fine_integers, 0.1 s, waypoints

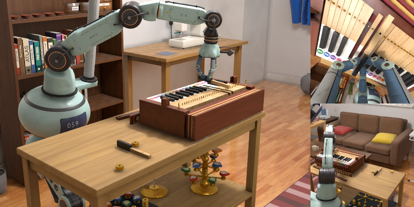R 479 408 165, -8 0 -100, 0 -100 0, 15, tips 0 -13 147, 13 10 147, -13 10 146. Base. Camera 1543 -1056 602, -66 69 -30, 73 69 -1
47886,40820,16536,31389,13,-1215,1455,0,-1315,14720,1316,968,14669,-1306,981,14618,0,0,0

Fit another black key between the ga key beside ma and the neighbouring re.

47933,40950,15827,31661,-386,-1188,75,0,475,13724,669,-286,14099,-708,-169,14136,4,31,-1
